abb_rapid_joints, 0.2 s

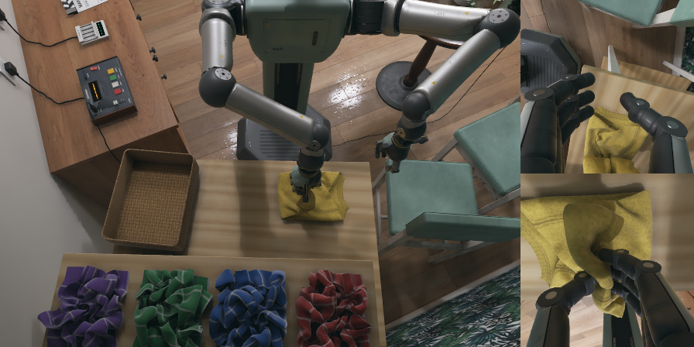R joints 107 1 -112 83 -71 19 -98, 536 38 854, 1 0 -100, 0 -100 0, 4, tips 0 -14 145, 23 -2 146, 0 7 147, -23 7 145. L joints 131 55 -135 120 -71 15 -21, 451 320 881, -1 0 -100, 99 17 -1, 30, tips 0 25 145, 23 -23 147, 0 -23 146, -23 -23 146. Torso joints 631. Base. Camera 958 -72 2008, -38 -3 -93, -2 100 -3
T_ROB_R: MoveAbsJ [107.4,0.8,-112.0,82.5,-70.7,19.2,-97.9], vmax, fine, tool0;
T_ROB_R: g_MoveTo 3.7;
T_ROB_R: Set_thumb [0.0,-14.2,144.6];
T_ROB_R: Set_index [23.0,-1.5,145.7];
T_ROB_R: Set_middle [0.0,7.2,147.3];
T_ROB_R: Set_ring [-23.0,7.1,145.1];
T_ROB_L: MoveAbsJ [131.0,54.8,-134.5,120.3,-71.1,14.6,-21.2], vmax, fine, tool0;
T_ROB_L: g_MoveTo 30.0;
T_ROB_L: Set_thumb [0.0,24.8,144.7];
T_ROB_L: Set_index [23.0,-23.1,146.5];
T_ROB_L: Set_middle [0.0,-22.9,146.4];
T_ROB_L: Set_ring [-23.0,-23.2,146.2];
Set_torso [631.2];
Set_base [0.0,0.0,0.0];

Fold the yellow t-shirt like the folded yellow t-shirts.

T_ROB_R: MoveAbsJ [105.8,-2.7,-112.5,79.0,-70.0,19.0,-97.6], vmax, fine, tool0;
T_ROB_R: g_MoveTo 0.0;
T_ROB_R: Set_thumb [0.0,-4.4,140.4];
T_ROB_R: Set_index [23.0,-5.1,143.6];
T_ROB_R: Set_middle [0.0,-0.9,144.3];
T_ROB_R: Set_ring [-23.0,5.9,144.9];
T_ROB_L: g_MoveTo 30.8;
T_ROB_L: Set_thumb [0.0,25.7,144.3];
T_ROB_L: Set_index [23.0,-22.6,146.3];
T_ROB_L: Set_middle [0.0,-22.6,146.3];
T_ROB_L: Set_ring [-23.0,-23.3,146.1];
